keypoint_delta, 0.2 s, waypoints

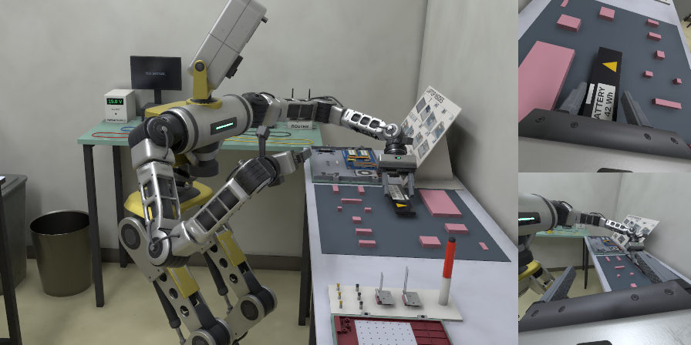R 73 407 1309, 38 8 92, 87 -36 -32, 110. L 428 580 1546, -4 65 -76, -100 0 5, 63. Base. Camera 1415, 1 32 95, 100 -2 0

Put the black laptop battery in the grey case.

L500500500512500499488499500 B500500500
